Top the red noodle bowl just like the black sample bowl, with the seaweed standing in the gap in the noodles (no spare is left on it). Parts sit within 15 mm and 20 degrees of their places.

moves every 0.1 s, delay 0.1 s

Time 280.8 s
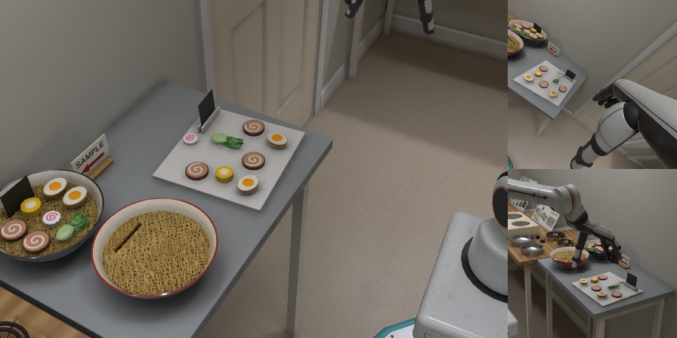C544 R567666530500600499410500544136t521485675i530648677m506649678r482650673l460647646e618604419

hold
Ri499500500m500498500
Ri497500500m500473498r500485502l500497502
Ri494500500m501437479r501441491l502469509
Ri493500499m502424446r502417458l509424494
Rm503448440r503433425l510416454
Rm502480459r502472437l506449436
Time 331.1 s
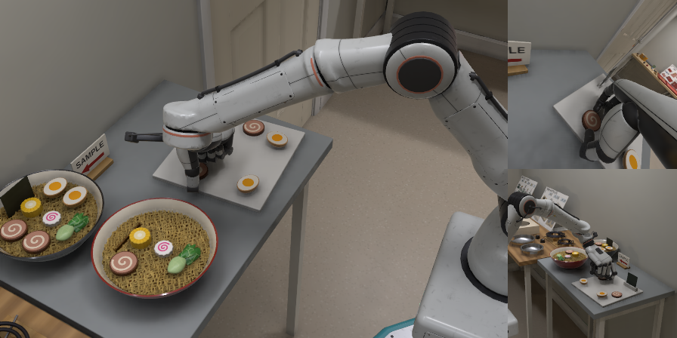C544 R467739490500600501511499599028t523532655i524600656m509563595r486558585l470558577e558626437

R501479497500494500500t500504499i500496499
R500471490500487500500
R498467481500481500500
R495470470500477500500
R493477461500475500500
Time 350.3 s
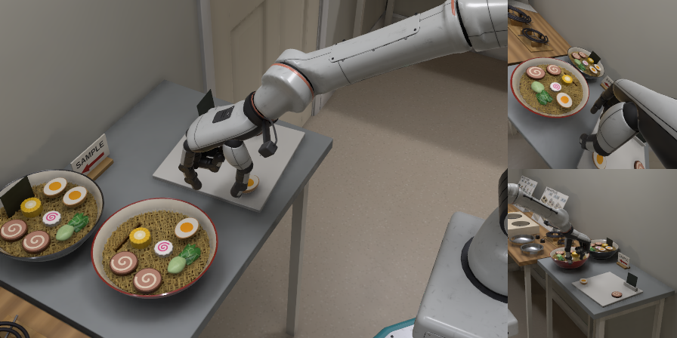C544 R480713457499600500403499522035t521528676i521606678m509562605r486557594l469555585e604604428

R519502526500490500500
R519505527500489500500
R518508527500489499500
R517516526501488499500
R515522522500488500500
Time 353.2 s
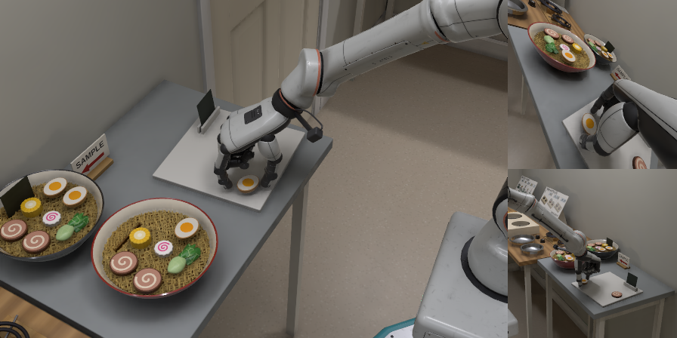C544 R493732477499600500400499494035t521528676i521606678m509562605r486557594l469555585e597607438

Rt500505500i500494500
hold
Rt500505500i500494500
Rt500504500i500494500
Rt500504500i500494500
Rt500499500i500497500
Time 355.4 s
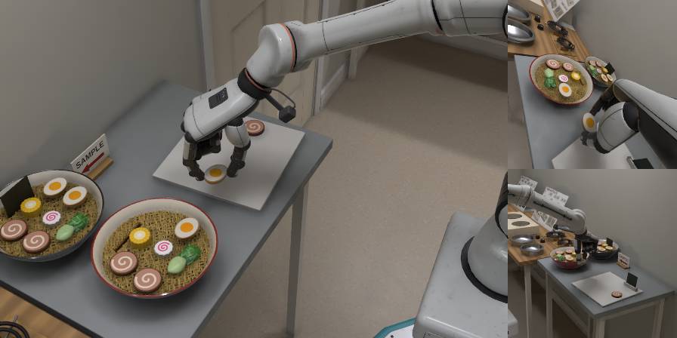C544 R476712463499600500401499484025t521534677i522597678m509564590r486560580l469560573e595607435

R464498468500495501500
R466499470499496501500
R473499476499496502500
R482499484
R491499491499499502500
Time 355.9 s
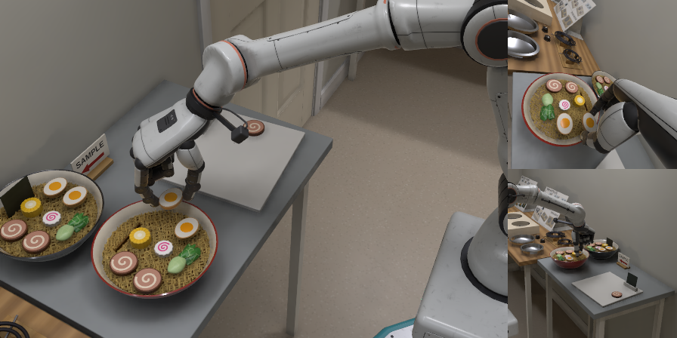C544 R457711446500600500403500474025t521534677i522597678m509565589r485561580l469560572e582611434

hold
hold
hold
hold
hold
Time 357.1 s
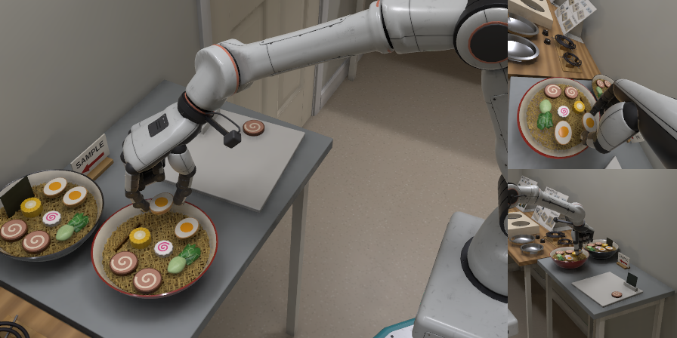C544 R454711444499600499404498474025t521534677i522597678m509565589r485561580l469560572e580612434

R501510500500499500500
R501514500
R501514500
R502512500
R502509500
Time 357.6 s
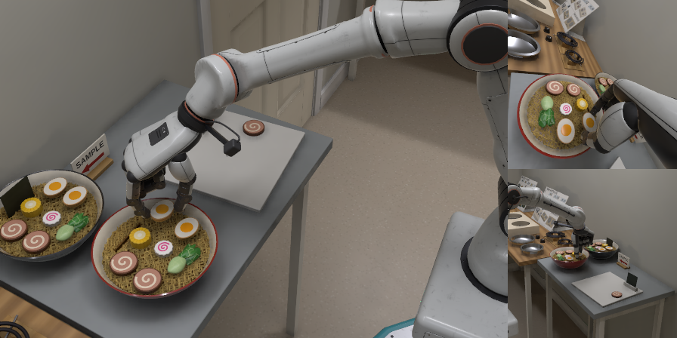C544 R454717444499600499404499473025t521534677i522597678m509565589r485561580l469560572e578613435

R502505500
R501502500
hold
R501499501
hold
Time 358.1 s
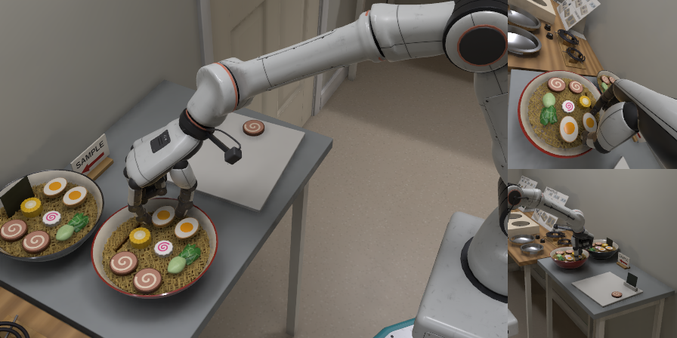C544 R454720444499600499404499473025t521534677i522597678m509565589r485561580l469560572e577614435

hold
R501498500t501508498i501492498
Rt500503500i500497500
R501498500t500499500i500501500
Rt500499500i500501500
Rt500498500i500502500
Rt500498500i500502500
Rt500497500i500503500
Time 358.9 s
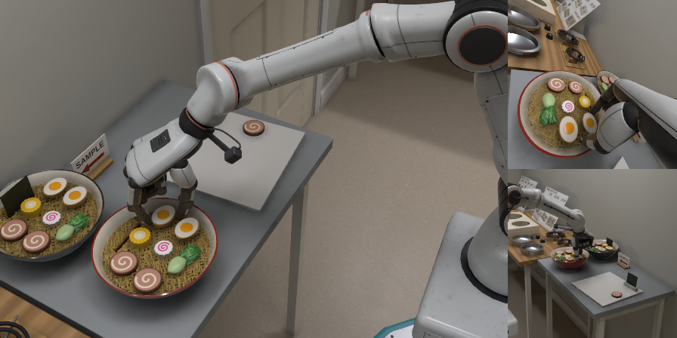C544 R454720444499600499404499473029t521532677i521599679m509565589r485561580l469560572e577614435

hold
Rt501500500i500502500m500498507r500497504l501497504
R501497500t500501500m500497510r501495506l500498504
R501495500t500501500m500498511r501500507l500498508
R502490501m500500508r501499505l500499505
R502486501m500500503r500500503
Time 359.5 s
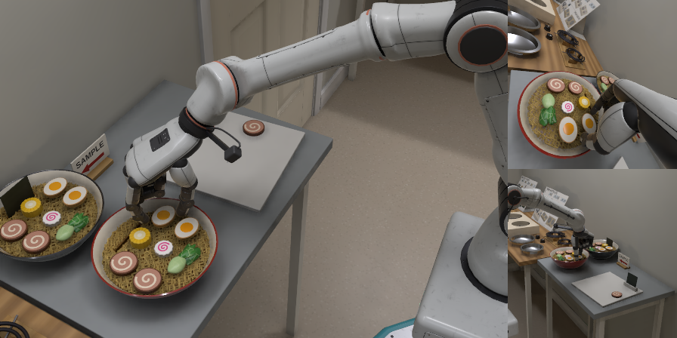C544 R454719444499600499404498473030t521530677i521602679m509561599r486557586l469557578e577613435

R501482500m500500503r499500503l501500502
R501481500m500500503r499500503l501500502
R501483500r500500503l501500502
R501487501r500500503l500500502
R502493500r500500503
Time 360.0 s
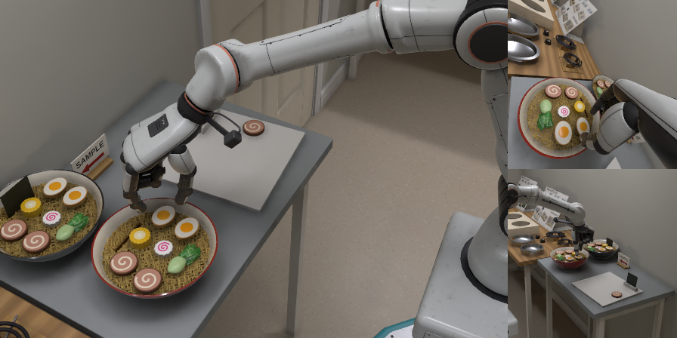C544 R454711444498600499404498473030t521531677i522603679m509561605r486557591l469556583e580612434

R502497500l501499501
Rl501499501
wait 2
Rt500499500i500502500m500500501
Rt500489502i501512502m499499514
Rt500475502i502528502m497518547
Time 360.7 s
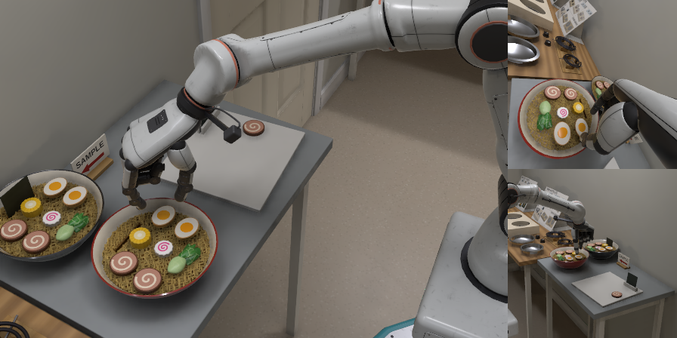C544 R454709444499600499404499473032t521530677i522604679m509561606r486557594l470555585e580612434

Rt500462499i507536499m496558566
Rt501470498i508529497m498575552
Rt500479497i509517497m503564521
Rt500492498m504533502
Rt500497499m503514499
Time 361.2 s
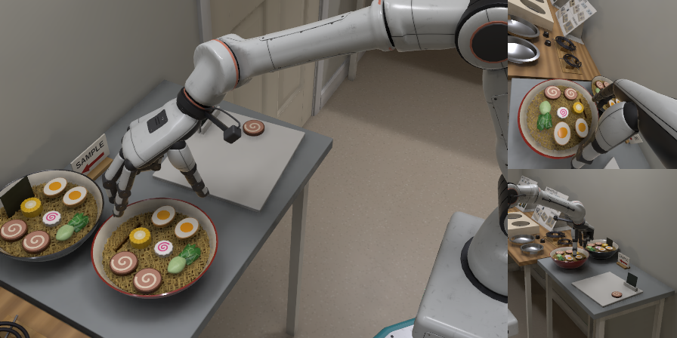C544 R454709444499600499404499473136t521486675i532647677m508641679r486557594l470555585e580612434

Ri501501500
R501499501t500504501i500494501m500498500
R502499507500502500500t500510501i500487501m500491499
R504499515500503500500t500515501i500486501m500489500
R507499527500506501500t500513500i500488500m500488500
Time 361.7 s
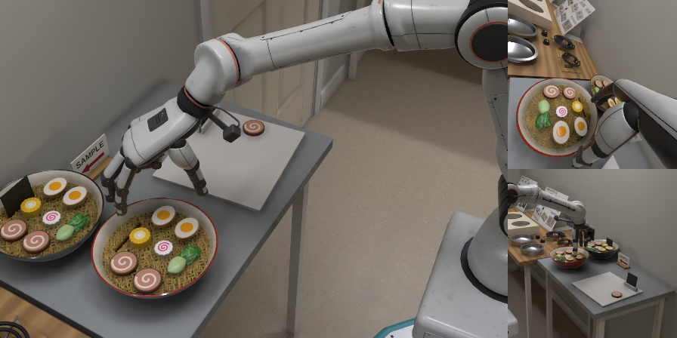C544 R454709446499600499403499475126t522493677i533638678m509642678r486557594l470555585e580612434

R508499537500508501500t499511500i500488500m500487500
R509499544500510501500t499512500i500489500m500488500
R509500547500511501500t500513500i500488500m500488500
R510500548500511500500t500511500i500488500m500488500
R510499549501511500500t500510500i500488500m500488500
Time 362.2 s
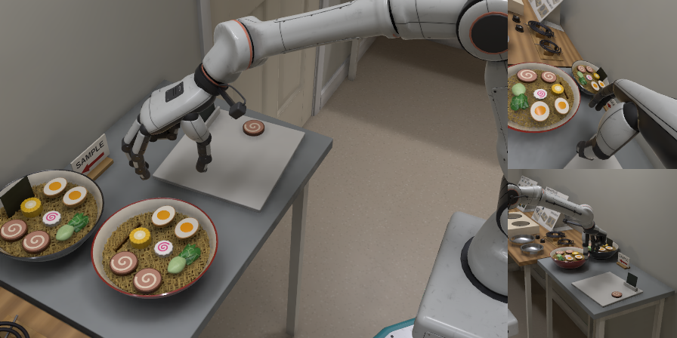C544 R458710468497600499400497492085t521514677i533618678m509622678r486557594l470555585e583611438

R509499548501511501500t500510500i500488500m500488500
R509500548501511501500t500509500i500488500m500488500
R509501548501510500500t500509500i500488500m500488500
R510501549501511500500t500509500i500488500m500488500
R509500548501511501500t500510500i500488500m500488500
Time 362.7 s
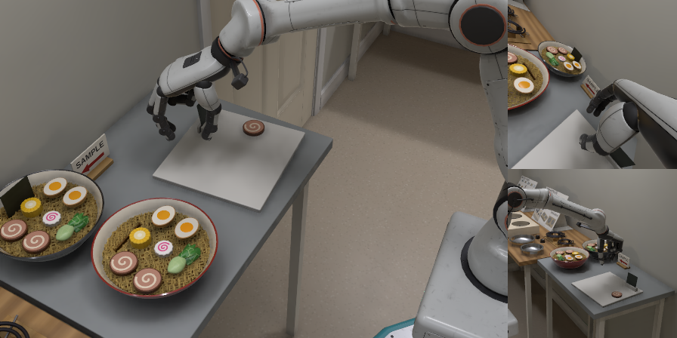C544 R463710495496600499401497512051t521528677i534598678m509602678r486557594l470555585e583613445

R509500548501511501500t500510500i500494500m500488500
R509500548502511501500t500511500i500496500m500495500
R509500548502511501500t500501500
R509500544501510501500t501505499i500495499m500496499r500500498l500500499
R508500539501509500500t500502500i500499500m500498500r500499500l501500500
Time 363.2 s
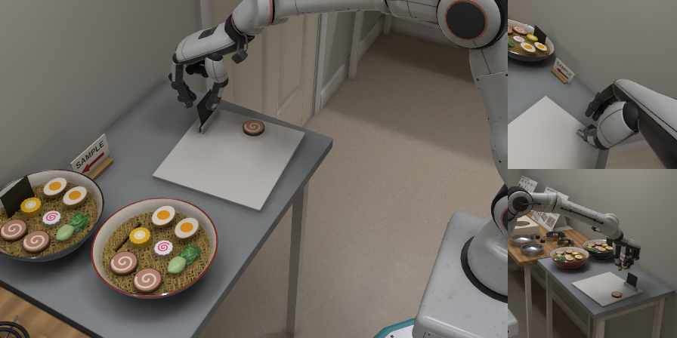C544 R468711522495600501406495533028t521540677i534589678m509591678r486557594l470555585e581616453

R505499528501507500500t500504499i500499499r500499500l501500500
R503498518502504501500t501510498i499496499m500497499r500501497l500501498
R502499508502502501500t500501500i500501500m500499500r500501500l500500501
R502499502501501500500t500503499i500499500m500498499r500500499l500500499
Rt499496501i501503501m500502501r500500502l500500501
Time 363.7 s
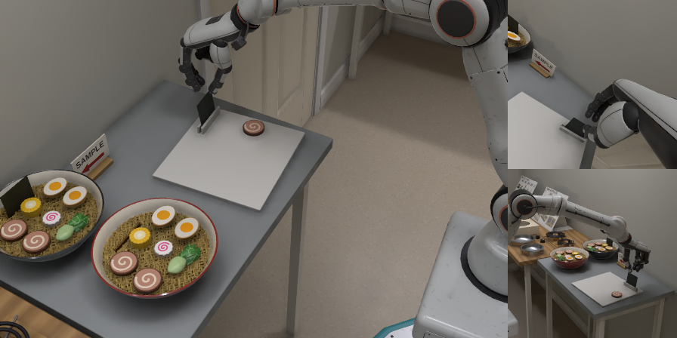C544 R470711534494600502409494541018t522547676i533586677m509586677r486557593l470556584e580618457

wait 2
Ri500501500
hold
R500499499
hold
R501499499
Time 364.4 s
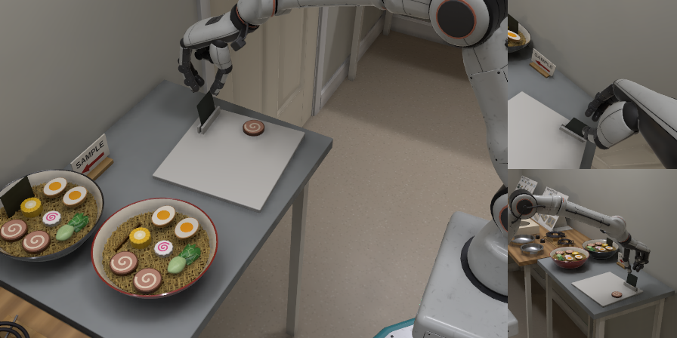C544 R470711533495600502409494541022t521545676i534588678m509588678r486557594l469556584e580618457

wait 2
R499502500
R497506500500499500500
R497512499
R498517500500499500500
R499518500
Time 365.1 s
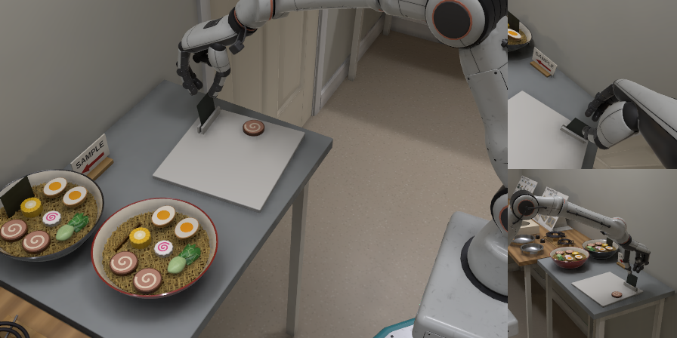C544 R468714533495600502409495540022t521545676i534588678m509588678r486557594l469556584e579619458

R500517500
R501512499
R501507499
hold
hold
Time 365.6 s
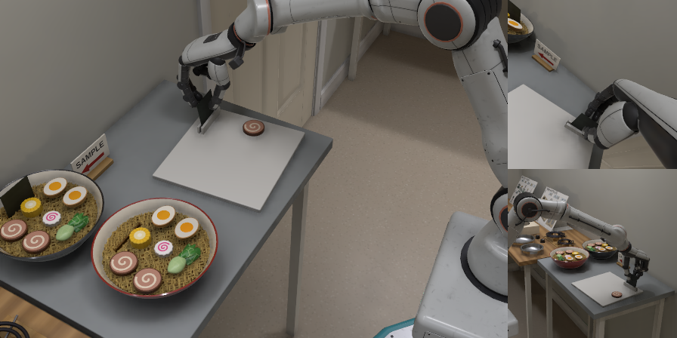C544 R468722533495600502408495540022t521545676i534588678m509588678r486557594l469556584e577621460

hold
Rt500504500i500495500m500495500
hold
Rt500504500i500495500m500494500
Rt500504500i500495500m500494500
Ri500495500m500494500
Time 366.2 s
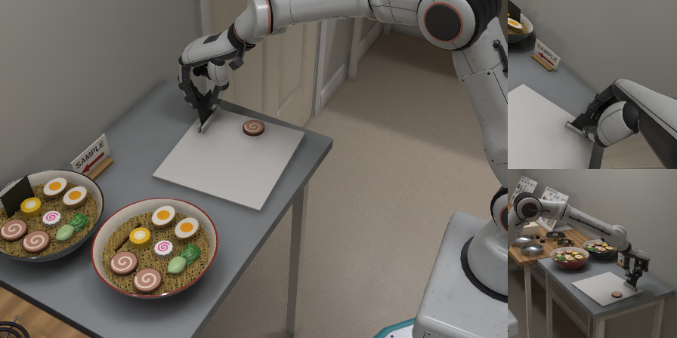C544 R468722533495600502408494540013t521548676i534583678m509583678r486557594l469556584e577621460

Rt500504500i500494500m500494500
Rt500504501i500494500m500495500
Ri500495500
Rt500502500
Rt500505498i499498499m500497499r500500499
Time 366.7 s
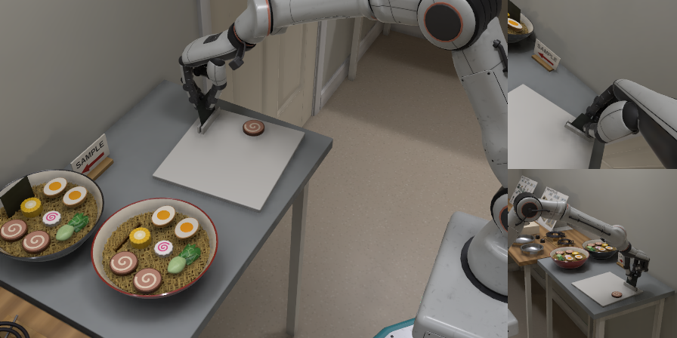C544 R468722533495600502408494540000t522553677i534575678m509574678r486557594l469556584e577621460

Rt501509496i498496498m499495497r500500496l501500497
Rt501513495i498495497m499494496l501501496
R501497500t501512496i499495498r500500496
R501494500m500494498r500500496l501501496
R501488499r500500496
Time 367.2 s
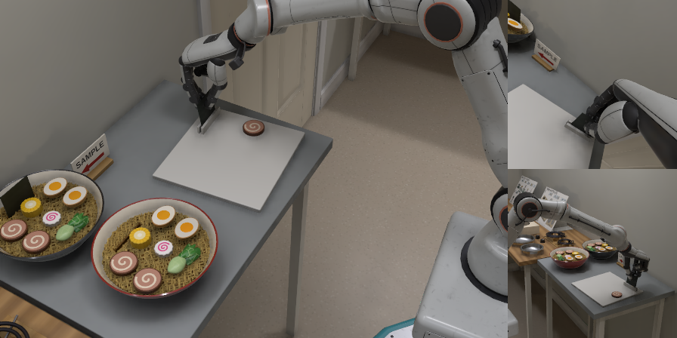C544 R468722533495600502408495540000t521555676i533573677m509573677r486557590l470557581e577621460

R501481499r500501496l500501497
R499473494r499501496l500501497
R497466485500501500500
R493466473501501501500m499495497r499501496l500501497
R489473460501501501500
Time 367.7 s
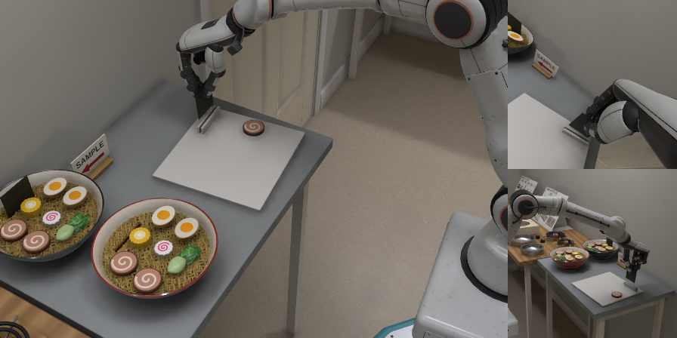C544 R467710530494600502409494540000t521555676i534573678m509572678r486558583l470558576e580618456

R486482451500501500500r500502497l500501497
R485488447500501500500
R485493446500501500500
R485496446500501501500r499502499
R485498447500501501500
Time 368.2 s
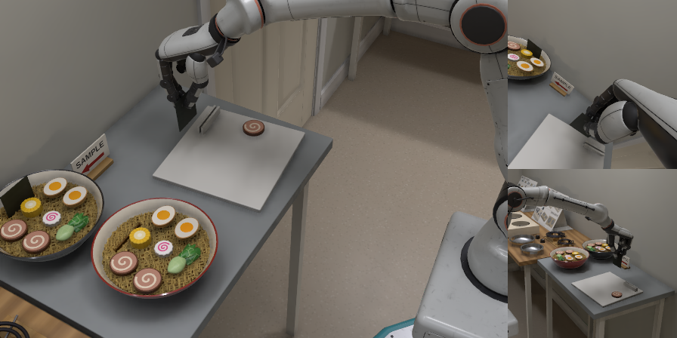C544 R459701505493600504410492543000t521555676i534573678m509572677r486560580l469560572e583612444

R485499447
R485499446499501501500
R485499446499502501500
R485500447
R485499447
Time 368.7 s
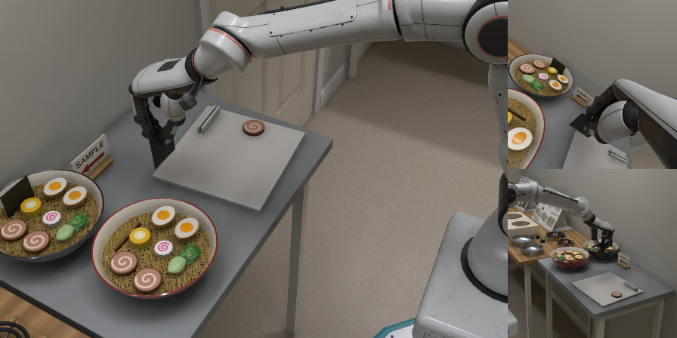C544 R450700475492600504411491545000t521555676i534573678m509572677r485561579l469560572e583611435

R486500448500501501500
R486501447
R486503450500501501500
R487506455
R491510466499501501500
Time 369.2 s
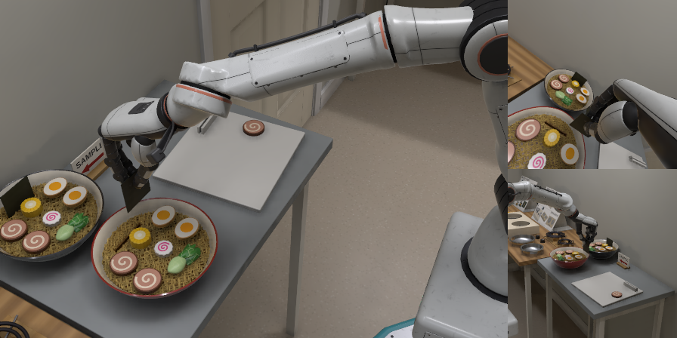C544 R441701446491599505412489547000t521555676i534573678m509572677r485561579l469560572e578612427

R496510480
R500508491
R501503498
hold
R501499501500500500500
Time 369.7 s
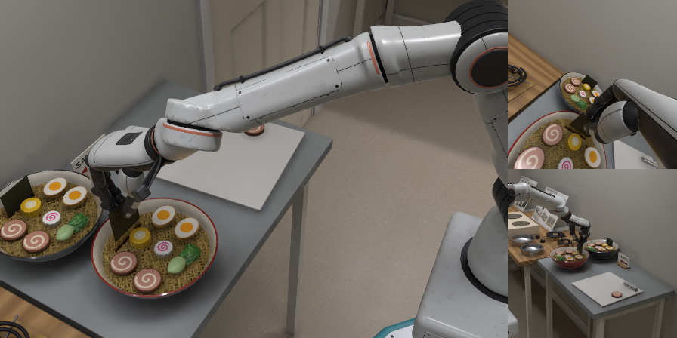C544 R438706436490599505413489548000t521555676i534573678m509572677r485561579l469560572e574614424

hold
hold
hold
hold
R503498502
hold
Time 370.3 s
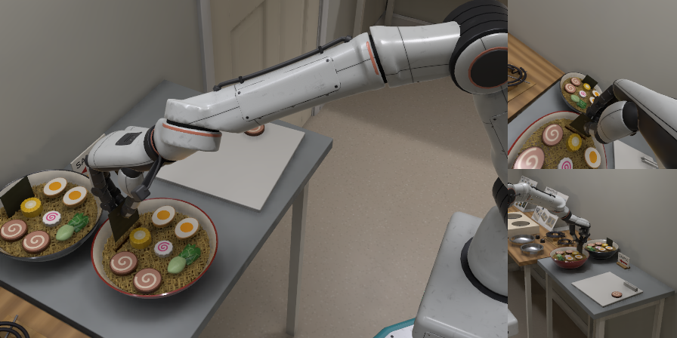C544 R437706436490599505413489548000t521555676i534573678m509572677r485561579l469560572e574614424

hold
hold
R501499500
R501500500
R500502500501499501500
R500503500501498501500
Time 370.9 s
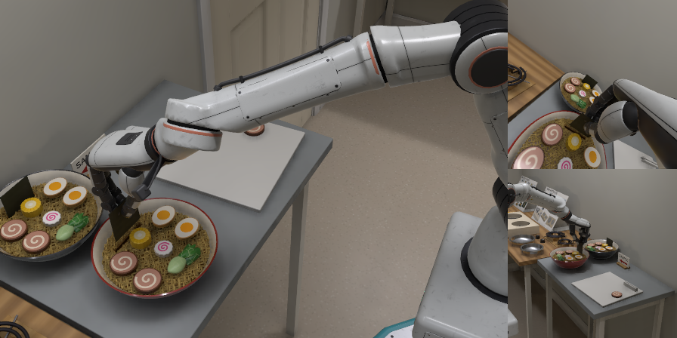C544 R438707436490599505413489548000t521555676i534573678m509572677r485561579l469560572e574614424

R501504499
R501504500500499501500
R501504500
R502504501
R502505501t500511497
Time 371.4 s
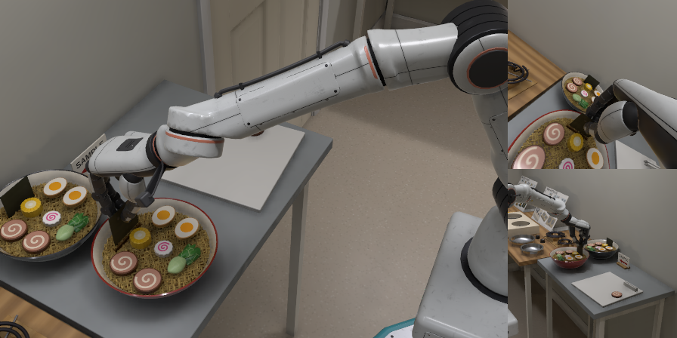C544 R437709436489599506412487546000t521555676i534573678m509572677r485561579l469560572e574615424

R502504501
R501504501
R501503500
R501503500
R502503500
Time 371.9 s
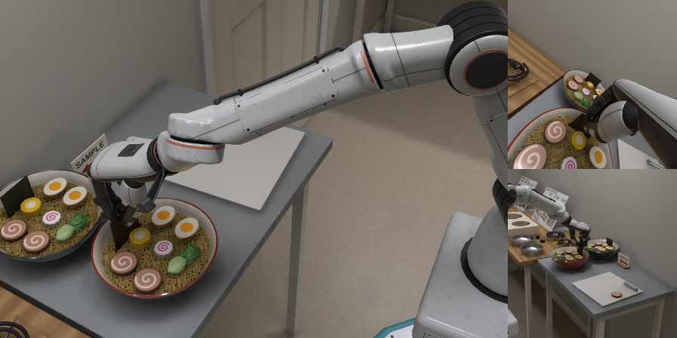C544 R437713436489599506412488546000t521555676i534573678m509573677r485561579l469560572e573615424

R502504501
R501504501
R501504501
R502504500
R502504500
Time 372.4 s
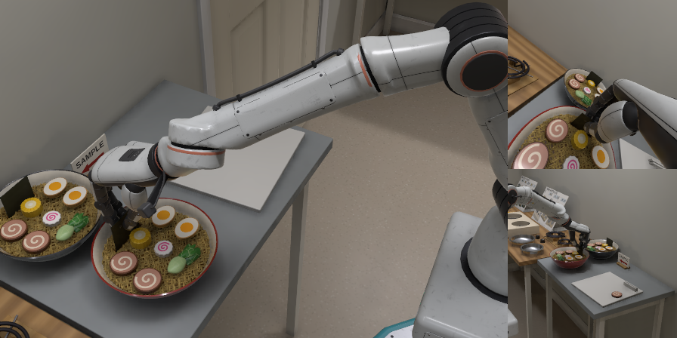C544 R437715436489599506412487546000t521555676i534573678m509573677r485561579l469560572e572616424

hold
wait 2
Rt500507498i499497499m500497499
R502498501t500501500i500499500m500499500
Rt500499500i500501500m500501500
R501497501t500499500i500502500m500502500
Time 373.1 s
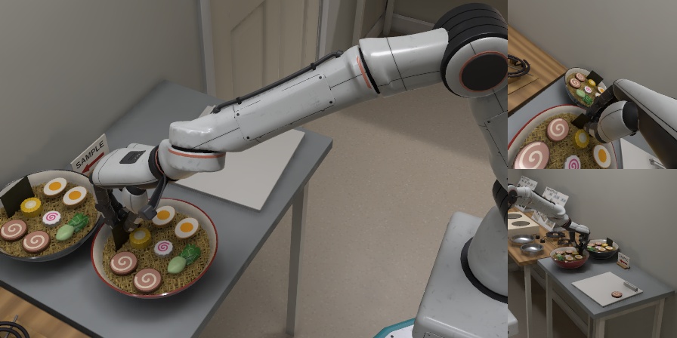C544 R437716436489599506412487546000t521554677i534574678m509573678r485561579l469560572e572616424

R501494500t500498500i500502500m500502500
R501491500t500498500i500503500m500503500
R502485500t500493500i500509500m500510500r500498503l501498503
R502479501t500488500i500514501m500515500r500498505l500498505
R503471501t500484500i500517500m500518500r501496506l501497508
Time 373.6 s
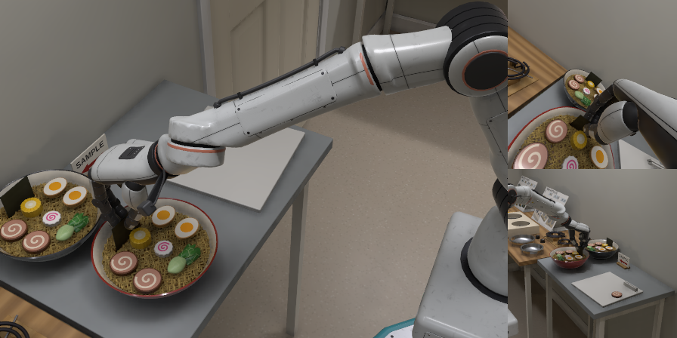C544 R437713436489599506412487546007t521550677i534579678m509579678r485561580l469559573e573615424

R506467500t500483500i500516500m500517500r500498508l501498506
R511465500t500490500i500512500m500512500r500500506l501500504
R516466499m500506500r500500506l501500502
R520471499r500500503l501500502
R522477499r500500503l500500502
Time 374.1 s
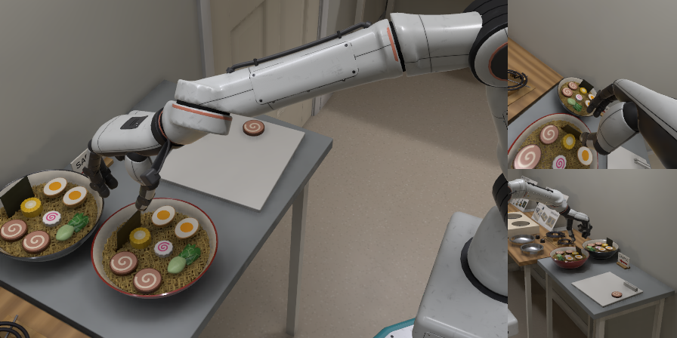C544 R441696435488599506412487546050t521531677i534601678m509602678r486558591l469556581e581611424

R519485499r500500502l500500502
R514491499
R508496500l501499501
hold
hold
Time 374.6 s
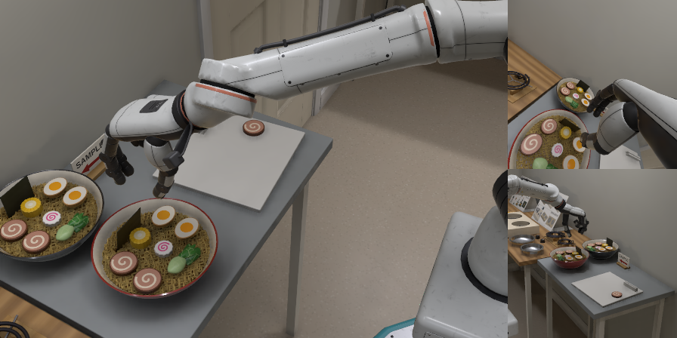C544 R449688435488599506412487546050t521530677i534602678m509602678r486557594l469556584e590608424

hold
hold
hold
hold
hold
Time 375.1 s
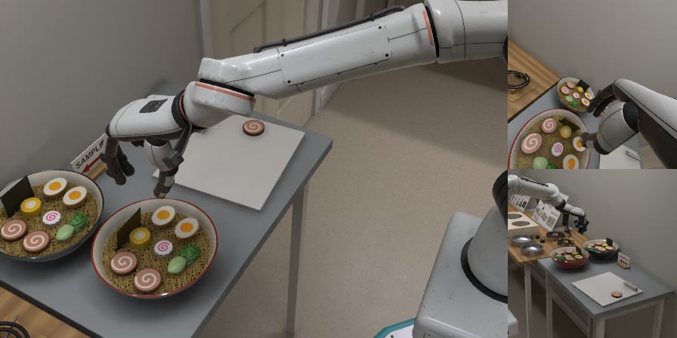C544 R449688435489599506412487546050t521530677i534602678m509602678r486557594l470555584e590608424

hold
hold
hold
hold
